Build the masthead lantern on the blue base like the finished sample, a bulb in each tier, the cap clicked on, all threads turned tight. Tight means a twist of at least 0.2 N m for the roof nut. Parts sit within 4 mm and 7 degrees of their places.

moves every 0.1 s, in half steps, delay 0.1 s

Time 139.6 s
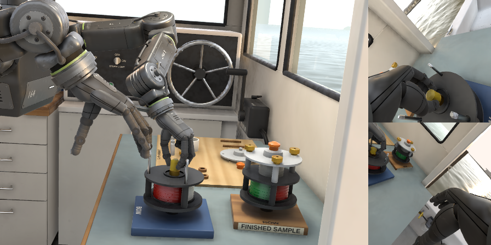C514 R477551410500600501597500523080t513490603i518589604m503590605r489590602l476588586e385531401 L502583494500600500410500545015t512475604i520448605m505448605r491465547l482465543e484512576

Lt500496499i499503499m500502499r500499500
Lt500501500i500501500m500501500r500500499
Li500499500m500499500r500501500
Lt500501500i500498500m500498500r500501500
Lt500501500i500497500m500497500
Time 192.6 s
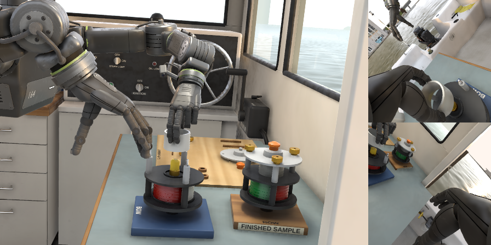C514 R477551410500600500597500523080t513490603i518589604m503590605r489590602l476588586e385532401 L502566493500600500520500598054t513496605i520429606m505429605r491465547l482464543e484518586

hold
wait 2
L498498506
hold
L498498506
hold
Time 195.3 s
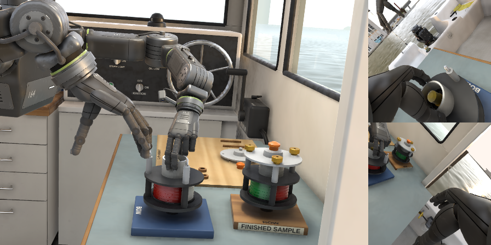C514 R477551410500600501597500523080t513490603i518589604m503590605r489590602l476588586e385532401 L502582494499600500520500598057t513498605i520428606m505429605r491465547l482464543e485526585

Lt500503500i500497500m500497500
Lt500502500i500496500m500496500r500500501l500500501
Lt500501500i500496500m500496500r500502502l500502502
L499484502t500499500r500501505l501502505
L499460502m500498500r500500504l500501503
L508436512500496500500t500495500i500504500m500504500r500500506l501501505
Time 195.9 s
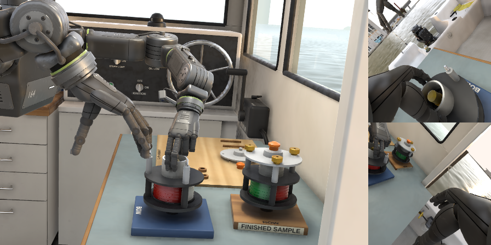C514 R477551410500600501597500523080t513490603i518589604m503590605r489590602l476588586e385532401 L502581494499600500520500598065t513500605i520422606m505423605r491466551l482466546e485526585

L522424531500488500500
L546430556500480500500t500495500e493462547
L569446583500474500500i499500500e490468561
L584468605500468500500t500493500i499503500m500504500r500500499l500500499
L591486618500464500500t500499500i499500500m500501500r501500500l500500501
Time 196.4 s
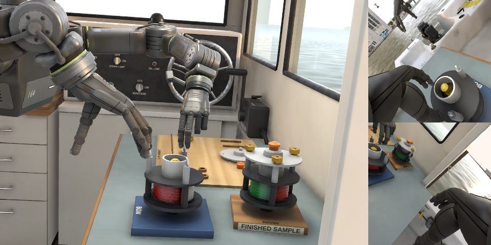C514 R477551410500600501597500523080t513490603i518589604m503590605r489590602l476588586e385531401 L509570502499600500511500599056t513495605i520426606m505427605r491466555l482467550e484520591

L593500626500462500500t500494500i500503500m500503500r500500499l500500499
L591510629500460500500t500502500i501500500m500498500r500500501l500500501e478506578
L586518631501458498500e478506573
L583522634501456498500m500498500e474506572
L577526636501454498500t500502500e473512569
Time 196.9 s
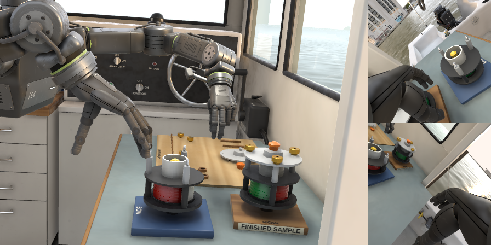C514 R477551410500600501597500523080t513490603i518589604m503590605r489590602l476588586e385532401 L526570525499600500485500599052t513493605i520428606m505427605r492466556l482467550e481520606

L574530639501454498500e474512563
L569532641500454500500e473512558
L564534642500454500500
L559536644500454500500
L555538644501454498500
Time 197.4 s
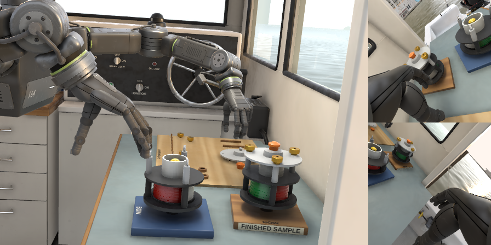C514 R477551410500600501597500523080t513490603i518589604m503590605r489590602l476588586e385532401 L541577553499600499454500589054t513494605i520428606m505427605r492466556l482467550e475522620

L551540647501454498500
L547540647501454498500e473514543
L541542650503456499500
L537544650503456499500
L533546650503458499500
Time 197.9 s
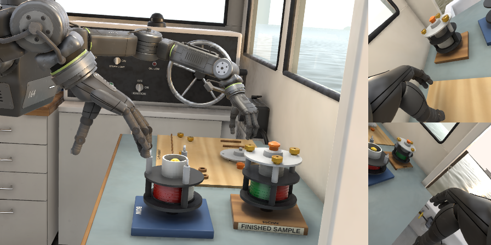C514 R477551410500600501597500523080t513490603i518589604m503590605r489590602l476588586e385532401 L550584578500600499432500574054t513494605i520428606m505427605r492466556l482467550e470525627

L528546651501458498500
L522548650500460500500e481524520
L518550648500462500500e486526514
L515550636501468498500e495530507
L509548612503474499500e493530501
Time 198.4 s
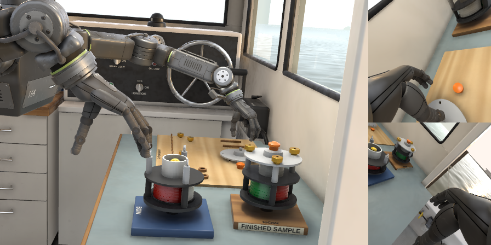C514 R477551410500600500597500523080t513490603i518589604m503590605r489590602l476588586e385531401 L555594608500600499414500552054t513494605i520428606m505427605r492466556l482467550e466531632

L505538580503482499500e497522497
L502522546
hold
hold
hold
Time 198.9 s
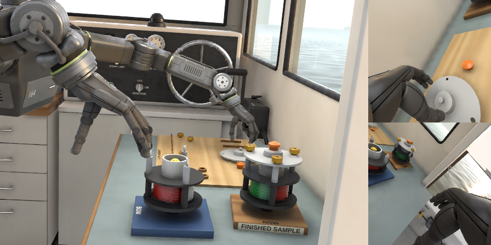C514 R477551410500600500597500523080t513490603i518589604m503590605r489590602l476588586e385532401 L556599618500600500411500545054t513494605i520428606m505427605r492466556l482467550e465534632

hold
hold
hold
hold
L497498497
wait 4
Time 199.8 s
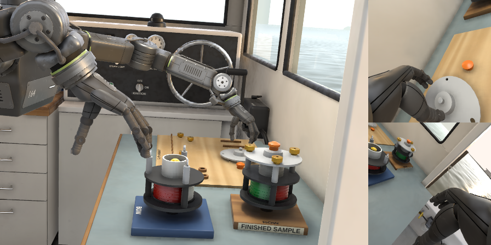C514 R477551410500600500597500523080t513490603i518589604m503590605r489590602l476588586e385532401 L556599618500600500411500545054t513494605i520428606m505427605r492466556l482467550e466534632

L497518501
L499536502
L499548502
L499548502t500498500i500502500m500503500
L497544501t500496500i500504500m500505500
L497536501
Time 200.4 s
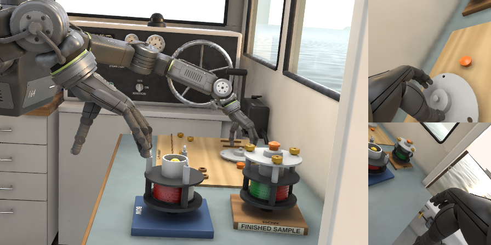C514 R477551410500600500597500523080t513490603i518589604m503590605r489590602l476588586e385531401 L557606618500600500411500545052t513493605i520428606m505428605r492466556l482467550e467538630

L497526501t500496500i500505500m500505500
Lt500496500i500505500m500505500
Lt500496500i500505500m500505500
Lt500501500i500505500m500505500
Lt500497500i499502500m500501500
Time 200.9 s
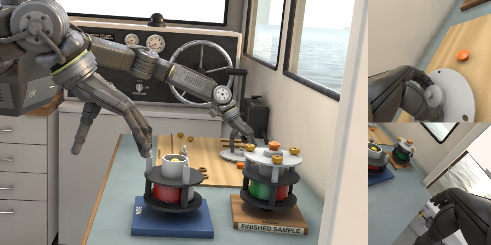C514 R477551410500600500597500523080t513490603i518589604m503590605r489590602l476588586e385532401 L557610618500600500411500545042t513489605i520435606m505435605r492466556l482467550e467540628

Lt500490499i499504499m500503499r500500498l500500498
Lt501482497i499506498m500506498l501500498
Lt501481497i499508499m500507498r500500497
L498496499t501481497i499509499m500508498l501500498
L498474495i499510499m500509498r500500498
L497448486r500500498l500500498
L495420459r500500498l500500498
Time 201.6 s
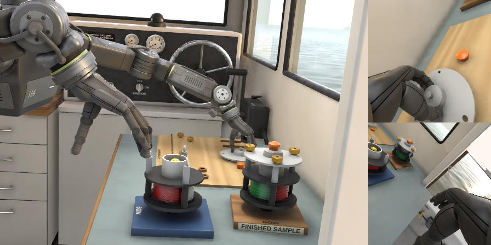C514 R477551410500600500597500523080t513490603i518589604m503590605r489590602l476588586e385532401 L557609618500600500411500545039t512488605i520436606m505436605r492466552l483467547e467539629

L489402428e493434523
L484400398498500499500r500500498l500500498e498424514
L481406379
L478416367
L474424361r500499498l500499498
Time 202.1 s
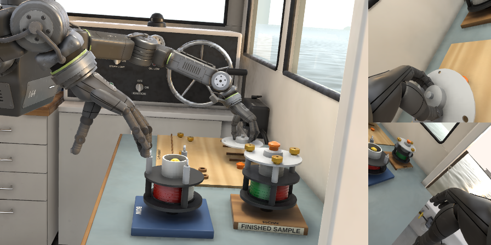C514 R477551410500600500597500523080t513490603i518589604m503590605r489590602l476588586e385532401 L556594605500600500411500545039t512488605i520436606m505436605r492467550l482467545e466529632

L468430359
L464434357e522446468
L460438357e525446461
L455440358499498502500r500499499l500499500
L451444358
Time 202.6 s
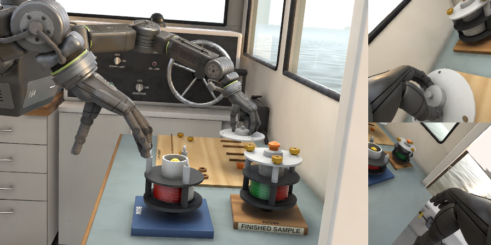C514 R477551410500600500597500523080t513490603i518589604m503590605r489590602l476588586e385532401 L551581579501600500411501545039t512488605i520436606m505436605r492466548l482466543e469518629

L447446358
L441450361
L437454361e526458437
L434456362
L429460364
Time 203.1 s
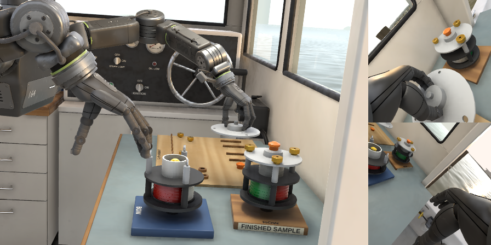C514 R477551410500600500597500523080t513490603i518589604m503590605r489590602l476588586e385532401 L541571552500600500410500544039t512488605i520436606m505436605r492465547l482465543e473510619

L424462366
L418466368e522464416
L414470369
L411474372
L405480374
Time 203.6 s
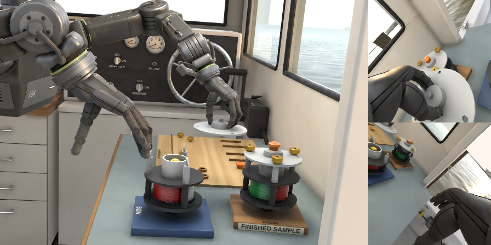C514 R477551410500600500597500523080t513490603i518589604m503590605r489590602l476588586e385532401 L527565526500600500410500544039t512488605i520436606m505436605r492465547l482465543e478503605

L402488377e512480399
L398500381e508484393
L401514389498498499500
L416530411t502481497r499499499
L439540438
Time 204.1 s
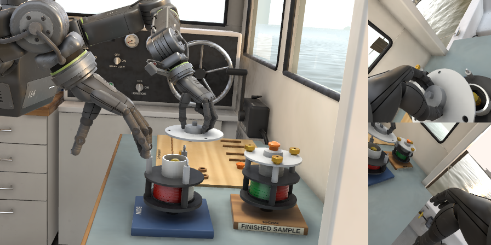C514 R477551410500600500597500523080t513490603i518589604m503590605r489590602l476588586e385532401 L510563502500600500410500544039t512488605i520436606m505436605r492465547l482465543e480499586

L464534467
L482522486
hold
hold
hold
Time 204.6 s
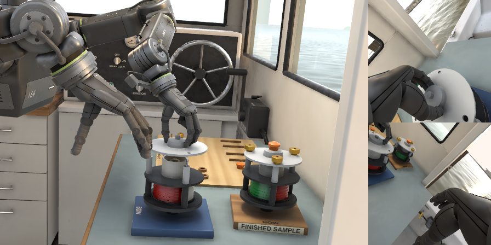C514 R477551410500600500597500523080t513490603i518589604m503590605r489590602l476588586e385532401 L502569494500600499410500543039t513488605i520436606m505436605r491464547l482465543e481501577

L497496503
hold
L496498505501500503500
hold
L496504505
L497508503
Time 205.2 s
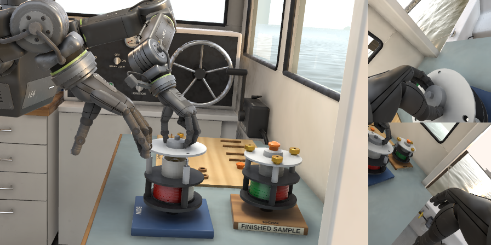C514 R477551410500600501597500523080t513490603i518589604m503590605r489590602l476588586e385532401 L502570494499600500410499543039t513488605i520436606m505436605r491464547l482465543e481501577

L497512503
L497512503
L498512504
L498512504
L498514504
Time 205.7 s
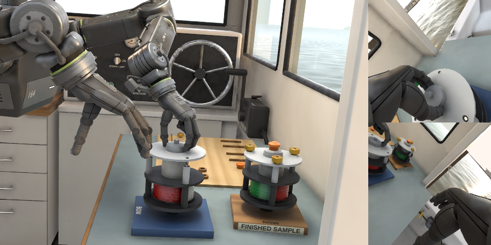C514 R477551410500600501597500523080t513490603i518589604m503590605r489590602l476588586e385532401 L502572494499600500410499543039t513488605i520436606m505436605r491464547l482465543e481503577

L497514503
L497514501
L497510501
hold
L497502503
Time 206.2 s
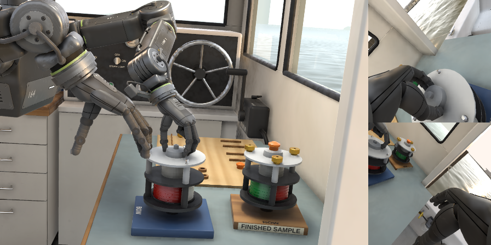C514 R477551410500600501597500523080t513490603i518589604m503590605r489590602l476588586e385532401 L502575494499600500410499543039t513488605i520436606m505436605r491464547l482465543e482505577

hold
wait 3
L498498504
L498498506
hold
hold
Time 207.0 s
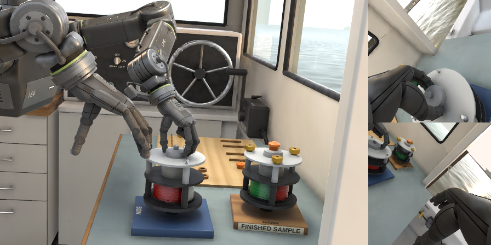C514 R477551410500600501597500523080t513490603i518589604m503590605r489590602l476588586e385532401 L502575494499600500410499543039t513487605i520436606m505436605r491464547l482465543e482505577

Lt502483497
L498500504t501492499i500504499m500504499
Lt499500500i500499500m500500501
Lt500501500m500499500
Lt500501500i500498500m500498500
Lt500502500i500498500m500498500
Lt500503500i500497500m500497500
Lt500504500i499496500m500494500r500500501l500500502
Lt500502500r500502505l500501503
Lm500495500r500501504
Lm500496500r500501506l501502504
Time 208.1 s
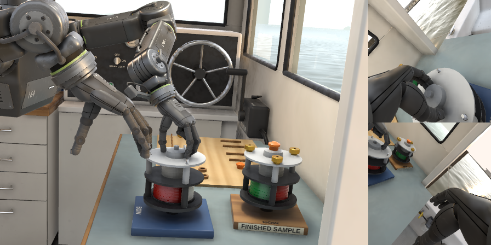C514 R477551410500600501597500523080t513490603i518589604m503590605r489590602l476588586e385532401 L502576495499600500410499543050t513493605i520430606m505430605r491465548l481465544e482505577

Ll501500503
Lm500498500r500501504l500500502
Lm500499500r500500502l500500501
Lt500499500m500501500l500501502
Lr500500501
hold
Lm500502500
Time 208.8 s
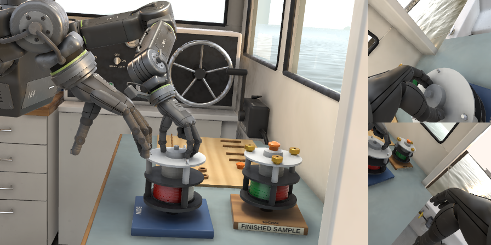C514 R477551410500600501597500523080t513490603i518589604m503590605r489590602l476588586e385532401 L502576495499600500410499543051t513492605i520429606m505427605r491466556l482467550e482505577

L498484504e496486498
L498462504m500502500e492472503
L502452512
L506456522500496500500t500501500
L518474551500492500500t500496500i500504500m500505500
L532496583500484500500
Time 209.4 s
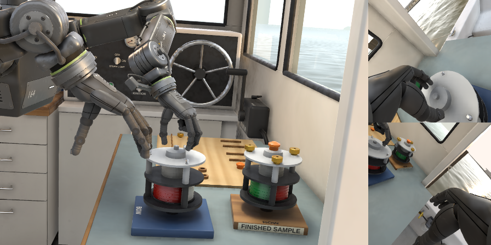C514 R477551410500600501597500523080t513490603i518589604m503590605r489590602l476588586e385532401 L502570496499600500410499543050t513492605i520429606m505429605r491466556l482467550e481501578

L542514613500478500500i500504500m500505500e498504584
L548526633500472500500t500496500i500505500m500505500e494508597
L546532645500468500500t500496500i500505500m500504500e490512598
L541534650500464500500e485516598
L534536651500462500500t500497500e480520600
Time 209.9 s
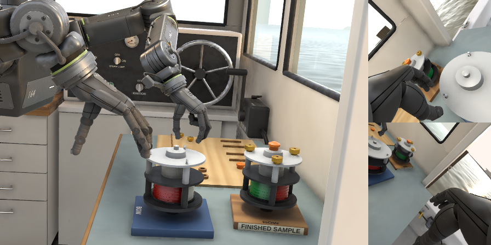C514 R477551410500600501597500523080t513490603i518589604m503590605r489590602l476588586e385532401 L511573517499600499404499528037t513486605i520437606m505437605r491466556l482467550e480502598

L530538651500460500500t500491498i500505499m500505499r500500498l501500498e476522598
L525540653503460499500t500497500i500502500m500501500r500500499l501500500e471522594
L519542656503458499500t499500500i500499500m500499500r501500500
L513542655502458501500r500500501l500500501
L507542655500458500500t500502500i500498500e455528592
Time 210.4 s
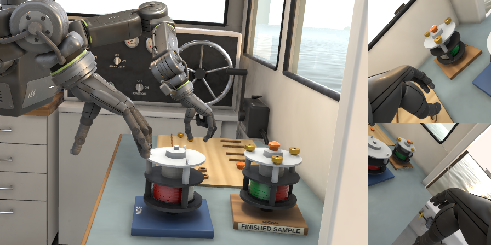C514 R477551410500600501597500523080t513490603i518589604m503590605r489590602l476588586e385532401 L516579543499600499400500505029t513481604i520440605m505439605r492466555l482467550e475505613

L501542654500458500500
L494544654502458501500
L488544653502458501500
L483544654502460501500
L477546653503462499500
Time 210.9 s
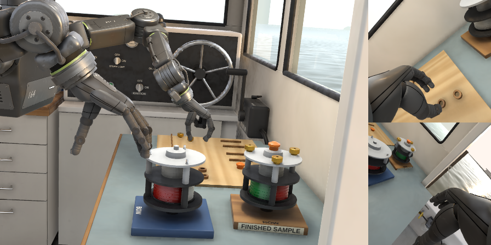C514 R477551410500600501597500523080t513490603i518589604m503590605r489590602l476588586e385532401 L517587572499600499403499478033t513483604i520438605m505437605r491466555l482467550e466511630

L471546653501462498500e415550584
L465548650503464499500e408556581
L460548648500466500500e403558572
Re504498500 L462546632502470501500e411552558
L465540609502476501500
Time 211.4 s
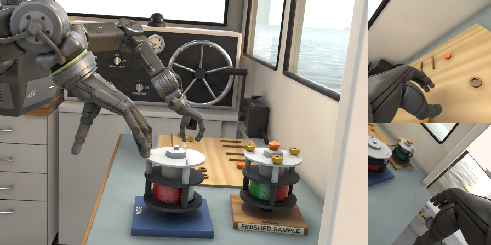C514 R477551410500600501597500523080t513490603i518589604m503590605r489590602l476588586e385532401 L512596600500600499411500455033t513483604i520438605m505437605r491466555l482467550e450521646

L472530577502484501500
L483518545
hold
hold
hold
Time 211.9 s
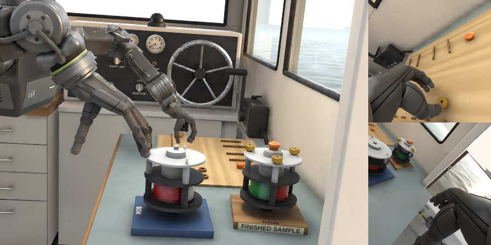C514 R477551410500600500597500523080t513490603i518589604m503590605r489590602l476588586e385532401 L507602614499600499416499446033t513483604i520438605m505437605r491466555l482467550e440526652

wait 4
L499498497
hold
hold
hold
L499500502
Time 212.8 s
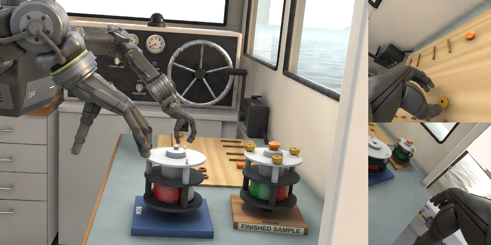C514 R477551410500600500597500523080t513490603i518589604m503590605r489590602l476588586e385532401 L508602614499600500416499445033t513483604i520438605m505437605r491466555l482467550e440526652

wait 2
L497510501
L497524501501498498500
L497538503
L497544503t500499500i500501500e512520492
L497542501t500495500i500505500m500505500
